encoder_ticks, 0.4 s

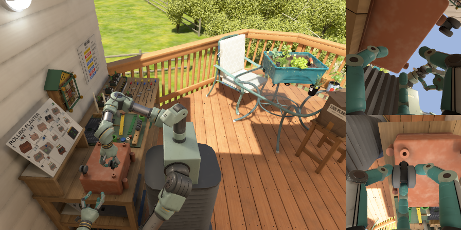R joints 110 19 -93 112 -105 105 -84, 404 -31 1049, 0 0 -100, 79 -61 0, 39, tips 0 -28 146, 26 16 146, -21 12 146. L joints 35 28 -31 70 -81 97 -58, 499 81 902, -12 -99 0, 86 -10 50, 62, tips 0 39 147, 34 -19 146, -34 -19 146. Torso joints 354. Base. Camera 110 756 1999, -5 -79 -61, -100 6 1
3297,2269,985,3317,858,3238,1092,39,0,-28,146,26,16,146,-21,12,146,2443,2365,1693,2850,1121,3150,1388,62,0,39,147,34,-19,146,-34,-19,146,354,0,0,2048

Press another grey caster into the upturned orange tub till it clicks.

3297,2249,984,3298,861,3237,1076,24,0,-20,143,14,8,142,-12,8,143,2443,2365,1693,2850,1121,3150,1387,62,0,39,146,34,-20,146,-34,-20,146,354,0,0,2048
